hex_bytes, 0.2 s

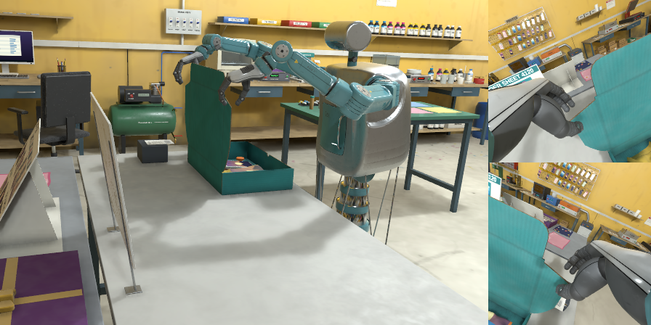R -227 230 2041, 0 93 -37, -94 -13 -33, 34, tips 15 22 125, 21 71 125, 4 72 125. L -30 230 1556, -26 93 26, 90 13 41, 34, tips 15 -23 124, 21 -71 125, 4 -71 125. Base. Camera 568, 1 27 96, 100 -5 0

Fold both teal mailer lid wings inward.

7F87ED883800800800C127FF8268008007E08008007E080080481087C800800800C147FF7E0800800821800800821800800800800
